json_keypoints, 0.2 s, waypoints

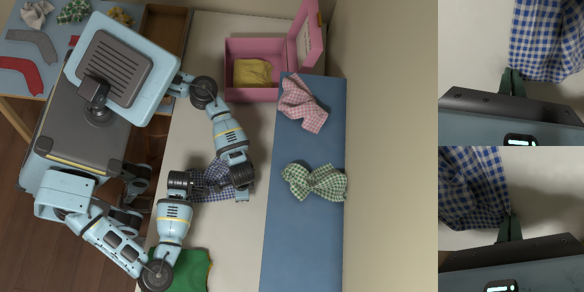R 364 -102 793, 0 2 -100, 23 -97 -2, 3. L 564 -46 793, 1 3 -100, -21 98 3, 5. Base. Camera 578 -639 2399, -7 43 -90, 99 13 -1
{"right": {"points": [364.0, -105.0, 913.1, 361.3, -91.4, 793.4, 366.4, -113.3, 792.9]}, "left": {"points": [562.6, -49.5, 913.4, 560.9, -33.6, 793.8, 566.2, -57.7, 793.1]}, "base": [0.0, 0.0, 0.000]}

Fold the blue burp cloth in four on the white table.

{"right": {"points": [363.2, -102.3, 910.1, 359.8, -86.2, 790.4, 366.1, -113.1, 789.8]}, "left": {"points": [562.3, -47.7, 910.8, 560.7, -30.2, 791.3, 566.5, -56.9, 790.4]}, "base": [-0.1, 0.0, 0.000]}
